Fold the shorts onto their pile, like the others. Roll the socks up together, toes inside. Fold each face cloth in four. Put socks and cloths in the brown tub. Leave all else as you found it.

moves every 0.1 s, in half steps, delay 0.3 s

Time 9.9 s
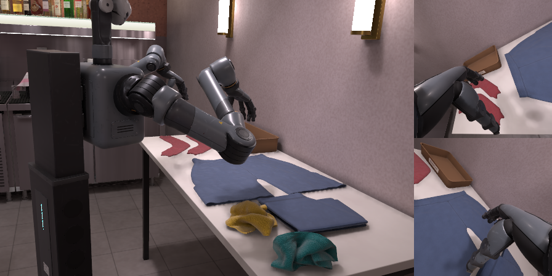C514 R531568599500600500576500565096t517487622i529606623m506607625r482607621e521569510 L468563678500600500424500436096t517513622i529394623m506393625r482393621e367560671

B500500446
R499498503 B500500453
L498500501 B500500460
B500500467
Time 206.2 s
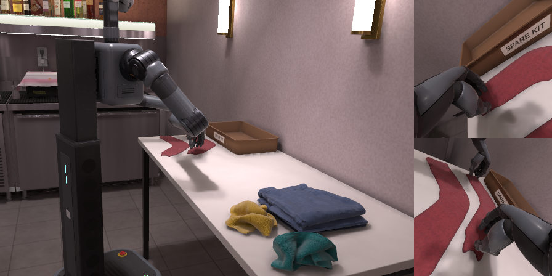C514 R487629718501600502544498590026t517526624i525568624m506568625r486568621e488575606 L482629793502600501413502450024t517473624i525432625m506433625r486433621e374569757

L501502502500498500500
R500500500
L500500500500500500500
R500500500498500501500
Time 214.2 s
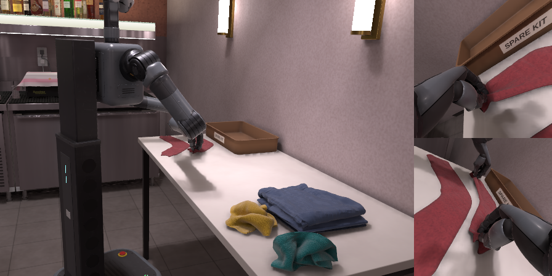C514 R486632718502600504544496590000t516544621i524556624m506557624r487552621e486577605 L483632793502600501414502450000t516453621i524443624m506445624r487448621e376570756

R498476501496500502500 L498476501
R500484500 L498484501
Rm500490496
hold
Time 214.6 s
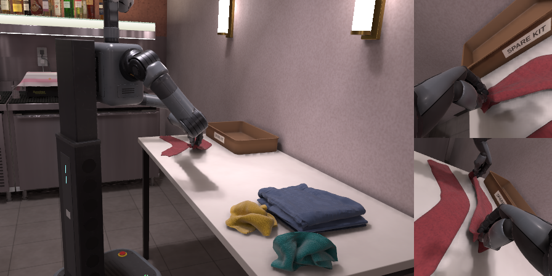C514 R486626718501600501544498590000t516544621i524556624m506557624r487552621e488575606 L482626793501600501414502450000t516453621i524443624m506445624r487449621e374569757

hold
hold
hold
R489488496 L488486495
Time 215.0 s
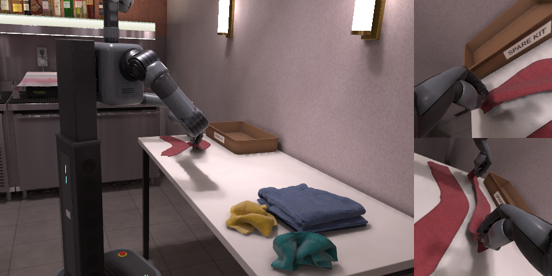C514 R486624718501600501543499590000t516544621i524556624m506556624r487551621e489574606 L482625793501600501414502450000t516453621i524443624m506445624r487449621e373568757

R479476495502498499500 L478474491
R472472494 L469472491501498502500
R471478492 L468476489
R472488494500498500500 L468486489500498500500
R472496494 L468494489
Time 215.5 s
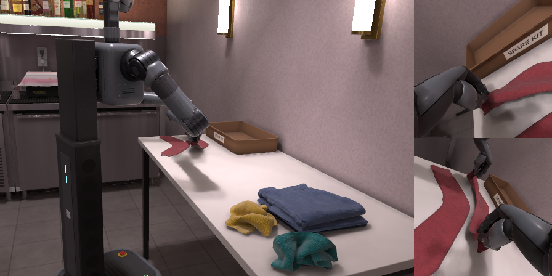C514 R483621718501600501543498590000t516544621i524556624m506556624r487551621e488574606 L479621791501600501414502449000t516453621i524443624m506445624r487449621e370568758

R469500491500498500500e496502496 L462500488500498500500
R466502490500496500500 L458502488500498500500
R467504488 L457504486500498500500
R465506488501498502500 L457506486500496500500
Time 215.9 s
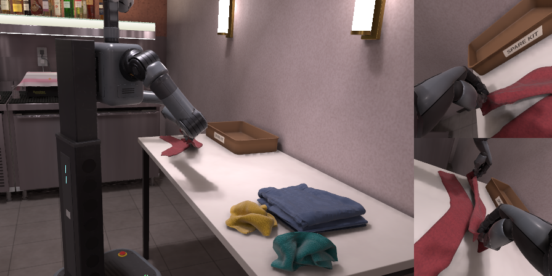C514 R477619716501600502542498591000t516544621i524556624m506556624r487551621e487575605 L472618789501600501415502448000t516453621i524443624m506445624r487449621e363568758

R468508489501498502500 L460508487
R470508490500498500500 L462508488498498501500e462492497
R471510492 L465510488
R471512492500498500500 L466512490500498500500
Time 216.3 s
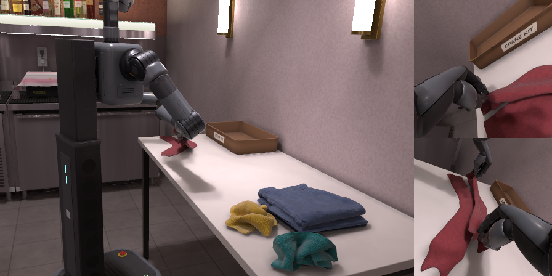C514 R469620714501600502540498592000t516544621i524556624m506556624r487551621e485577603 L463620786501600501416502446000t516453621i524443624m506445624r487449621e353568756

R473516491 L468516489
R474518493500498500500 L469518491
R477520494 L471520492
R479520493500498500500 L474520493501498502500
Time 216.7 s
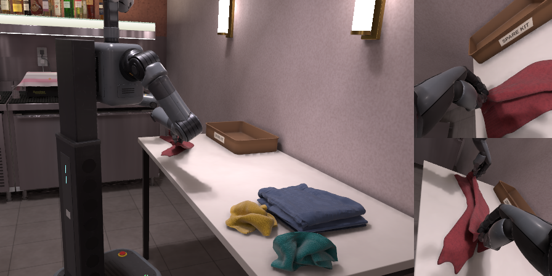C514 R463622712501600502539498592000t516544621i524556624m506556624r487551621e483579602 L455622784501600501416502445000t516453621i524443624m506445624r487449621e345567755

R483520493 L479520493
R486518494 L481518494
R488518495 L484518495
R489518496 L484518495
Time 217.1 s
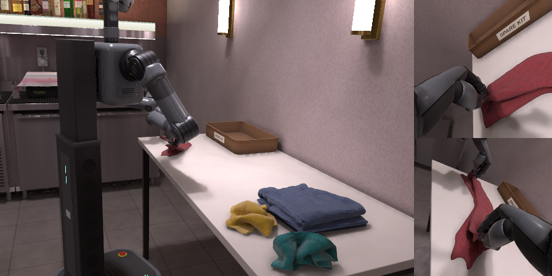C514 R458626710501600502537498593000t516544621i524556624m506556624r487551621e480581601 L449626782501600501417501444000t516453621i524443624m506445624r487449621e340567752

R491518496e500500500 L488518495
R494516496 L492516497
L495510498
R497502499
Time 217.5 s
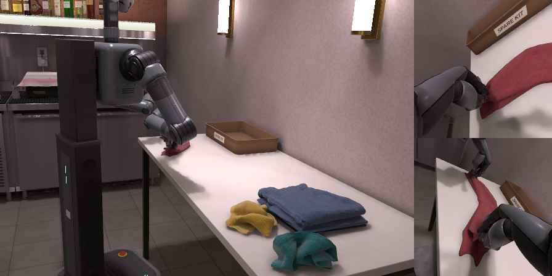C514 R456631709501600502537498593000t516544621i524556624m506556624r487551621e478582601 L445630781501600501417501444000t516453621i524443624m506445624r487449621e337567750

hold
R500500500
hold
Rt505526487 Lt505476487
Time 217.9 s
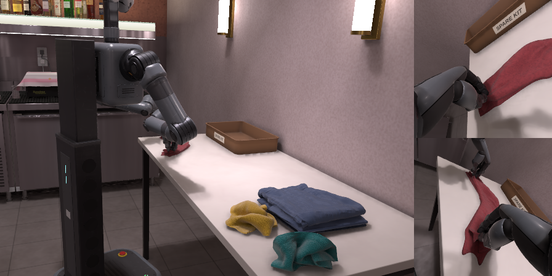C514 R455632709501600502537498593000t516544621i524556624m506556624r487551621e478582601 L444632780501600501417501444000t516453621i524443624m506445624r487449621e336568749

Rt504519492i499487495m500493497r500502500 Lt504484492i499514494m500507497r500499500
Rt502503499i500496498m500499499r499506500 Lt502499499i500505498m500501499r500495500
R499498498t501490502i500503500m500503500r499508500 L500500500499500498500t501512503i500497500m500496500r499492500
Rt501490502m500502500 Lt501512503i500498500m500497500r499494500
R499498498502500499500t501485502i501507500m500507500r499507500 Lt501518503i501493500m500492500r499492500
Rt500493501i500504500m500503500r500503500 Lt500508501i500497500m500497500r500497500
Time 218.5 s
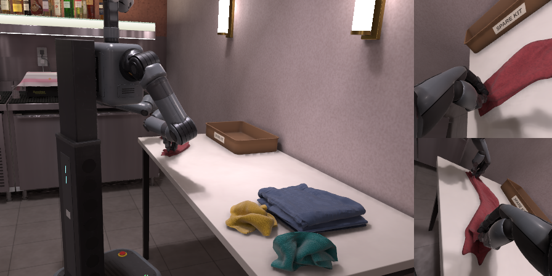C514 R455632709501600502537498593000t516544621i524556624m506557624r487553621e478582601 L445632780501600501417501444000t516453621i524443624m506444624r487448621e336568749

R500498500t500493500i501506500m500506500r499506500 Lt500507500i501494500m500494500r499493500
R500498500t500498500i500503500m500503500r500503500 Lt500501500i500498501m500498501r500497500
R500498500503500501500t500495500i500505500m500506500r499506500 Lt500505500i501494500m500494500r499494500
Rt500497500m500503500r500503500 Lt500502500i500497500m500497500r500497500
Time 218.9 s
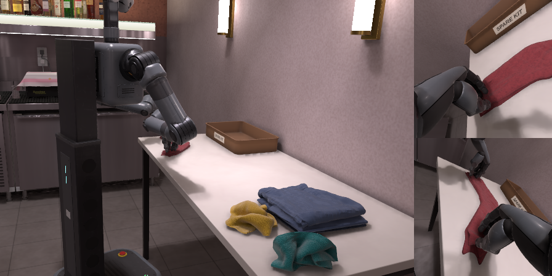C514 R455632709502600503537497593015t517531624i525562624m506562624r486561621e478582600 L445632780501600501417502444015t517469624i525438624m506438624r486439621e336568749

R499500498t500495500i500505500m500505500r500506500 L500500500499506498500t500504500i500496500m500496500r500496500
Rt500497500m500502500r500503500 L499498498501514497500
Rt500495500i500505500m500505500r500505500 L497492499501522497500i500498500r500498500
Rt500497500i500503500m500503500r500502500 L496484497501528497500m500499500
